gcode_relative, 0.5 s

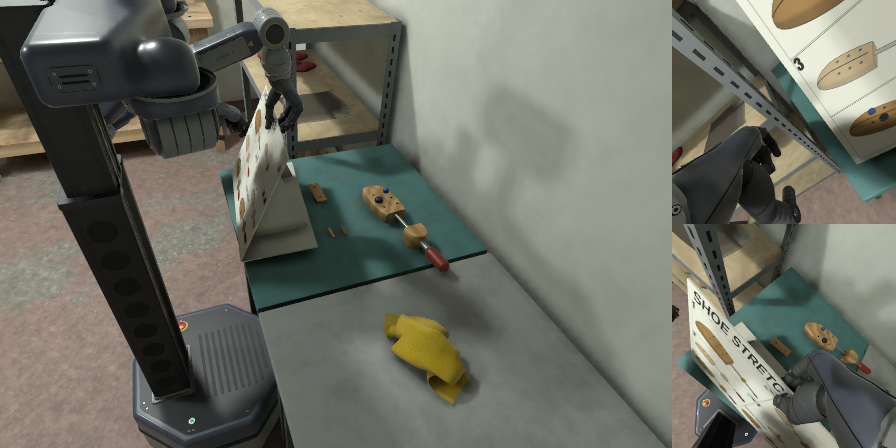R 287 84 1059, -50 -1 -87, 86 10 -49, 0, tips 17 41 124, 20 54 125, 6 51 125, -12 47 121, -28 49 110. L 220 388 866, 0 1 -100, -100 0 0, 27, tips 16 -17 107, 16 -76 107, 6 -43 74, -10 -40 66, -21 -39 59. Base. Camera 89 -847 1556, 29 70 -65, 94 -35 4

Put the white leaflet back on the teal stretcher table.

T1 G91 G1 X23.9 Y1.5 Z-17.8
T1 M100 (thumb) -0.9 0.0 0.0
T1 M100 (ring) 0.1 -1.0 -1.0
